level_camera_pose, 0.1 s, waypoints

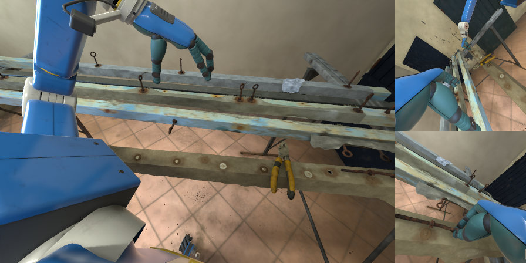R 520 360 190, -10 99 6, 51 0 86, 0, tips 13 40 125, 17 49 125, 7 45 63. L -35 166 333, 8 98 18, -100 9 -2, 96, tips 15 13 123, 21 -106 124, 4 -107 125. Camera 1508, 0 72 69, 100 0 0
R630590297490599506551500586000t500500500i500500500m500500500 L491541333508598518400509498096t500500500i500500500m500500500

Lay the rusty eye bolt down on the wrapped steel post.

R630590297490599505550500587000t503509496i501494498 Li500500499
